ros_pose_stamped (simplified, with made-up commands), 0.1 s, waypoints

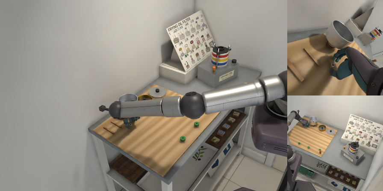R 733 50 895, 1 -6 -100, 7 -100 6, 33, tips 15 23 124, 24 71 125, 6 71 125, -10 40 66, -21 39 60. Base. Camera 198 854 1769, 39 -71 -59, -90 -42 -8
pose: {position: {x: 0.7329, y: 0.0500, z: 0.8947}, orientation: {x: 0.999, y: 0.037, z: 0.002, w: 0.032}}
gripper: {position: 0.0329}
thumb: {thumb_x: 0.0149, thumb_y: 0.0232, thumb_z: 0.1241}
index: {index_x: 0.0242, index_y: 0.0712, index_z: 0.1254}
middle: {middle_x: 0.0064, middle_y: 0.0710, middle_z: 0.1251}
ring: {ring_x: -0.0099, ring_y: 0.0400, ring_z: 0.0659}
little: {little_x: -0.0215, little_y: 0.0387, little_z: 0.0596}
base: {forward: 0.0000, left: 0.0000, turn_left: 0.000}

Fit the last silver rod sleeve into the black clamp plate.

pose: {position: {x: 0.7335, y: 0.0497, z: 0.8873}, orientation: {x: 0.999, y: 0.037, z: 0.003, w: 0.032}}
gripper: {position: 0.0327}
thumb: {thumb_x: 0.0151, thumb_y: 0.0230, thumb_z: 0.1241}
middle: {middle_x: 0.0063, middle_y: 0.0705, middle_z: 0.1251}
ring: {ring_x: -0.0099, ring_y: 0.0399, ring_z: 0.0658}
little: {little_x: -0.0208, little_y: 0.0396, little_z: 0.0591}
base: {forward: 0.0003, left: 0.0003, turn_left: 0.000}
